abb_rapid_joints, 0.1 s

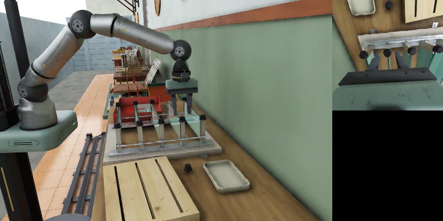R joints 18 45 10 69 -8 67 -108, 664 -137 971, 0 0 -100, -98 -18 0, 44. Torso joints 501. Base. Camera 623 -1026 1253, -2 95 -30, 100 1 -4
MoveAbsJ [18.1,44.5,10.2,68.6,-7.8,67.3,-107.9], vmax, fine, tool0;
g_MoveTo 44.4;
Set_torso [501.5];
Set_base [0.0,0.0,0.0];

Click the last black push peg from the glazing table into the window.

MoveAbsJ [21.0,45.9,10.2,63.5,-7.8,71.0,-111.5], vmax, fine, tool0;
Set_base [0.1,0.0,0.0];
